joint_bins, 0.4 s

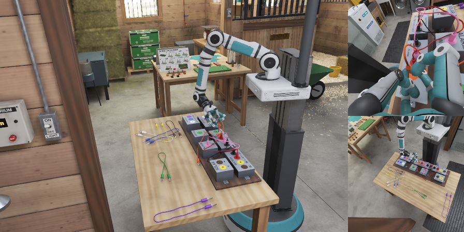R joints 15 60 110 42 67 -13, 373 79 118, -43 75 -51, 53 -24 -81, 26, tips 0 28 99, 26 -8 108, 16 14 149, -9 9 145, -26 -8 108. Torso joints 882. Base. Camera 668 1577 891, 0 -91 -42, -100 3 -5

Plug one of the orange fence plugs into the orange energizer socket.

128 134 123 127 129 130 18 128 128 128 128 128 128 128 128 128 128 128 128 128 128 128 128 128 128 128
